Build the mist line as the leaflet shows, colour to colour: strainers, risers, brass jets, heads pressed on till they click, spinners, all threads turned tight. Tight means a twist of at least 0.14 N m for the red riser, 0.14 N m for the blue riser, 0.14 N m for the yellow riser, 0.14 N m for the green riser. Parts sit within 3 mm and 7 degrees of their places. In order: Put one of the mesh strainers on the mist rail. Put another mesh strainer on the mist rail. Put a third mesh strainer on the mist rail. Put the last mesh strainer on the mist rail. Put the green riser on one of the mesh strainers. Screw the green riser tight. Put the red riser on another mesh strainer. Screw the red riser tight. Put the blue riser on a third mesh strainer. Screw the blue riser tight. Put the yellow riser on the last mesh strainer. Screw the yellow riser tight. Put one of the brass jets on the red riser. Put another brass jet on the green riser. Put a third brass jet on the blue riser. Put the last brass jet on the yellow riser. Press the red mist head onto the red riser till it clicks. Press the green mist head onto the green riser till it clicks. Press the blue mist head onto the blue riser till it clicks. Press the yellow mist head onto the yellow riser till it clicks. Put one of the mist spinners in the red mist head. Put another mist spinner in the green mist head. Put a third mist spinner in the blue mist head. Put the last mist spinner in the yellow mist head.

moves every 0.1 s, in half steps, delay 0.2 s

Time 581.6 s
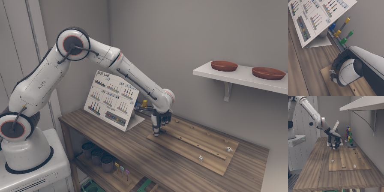C524 R521654455499600500508500600026t521543677i533590678m509590678r486557593l470556584e444527402

hold
hold
Rt500503500i500498500m500497500
Rt500505500i500496500m500495500
Ri500496500m500495500
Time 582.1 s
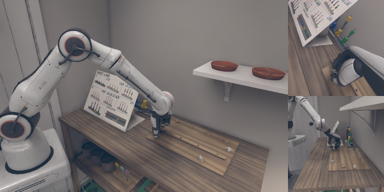C524 R521656455500600500508500600026t521543677i533590678m509590678r486557593l470556584e445528402

Rt500505500i500496500m500495500
Rt500505500i500496500m500495500
Rt500505500i500496500m500495500
Rt500505500i500496500m500494500
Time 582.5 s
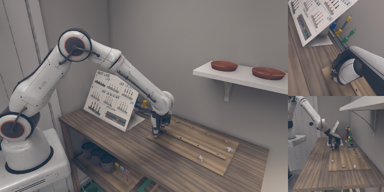C524 R521656455500600500508500600015t521548677i533585678m509583678r486557593l470556584e445528402

Rt500506500i500495500m500494500
Rt500501499i500495500m500500499
Ri500495500
Ri500495500
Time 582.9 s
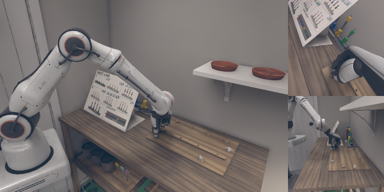C524 R521656455500600500508500600008t522550678i533580678m509579679r486557593l470556584e445528402

Rt500505499i500500499m500497499
Rt500509498i500500499m500495499r500500498l500500498
Rt501509498i499500499r500500496l501500496
R498496498i499497499r500500496
